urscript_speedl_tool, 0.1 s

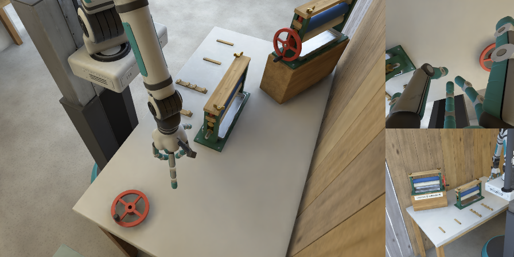R -67 753 452, 0 100 0, -98 0 19, 22, tips 0 -19 146, 111 -36 130, 12 15 147, -11 16 147, -112 -36 130. Base. Camera 928, 0 80 59, 100 0 0

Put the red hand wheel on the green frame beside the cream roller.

speedl(in_tool([0.219, 0.121, 0.098, -0.01, 0.01, 0.15]), a=5)
rq_move(220)
set_thumb([0.000, 0.000, 0.000])
set_index([0.000, 0.000, 0.000])
set_middle([0.000, 0.000, 0.000])
set_ring([0.000, 0.000, 0.000])
set_little([0.000, 0.000, 0.000])
set_base([0.000, 0.000, 0.00])
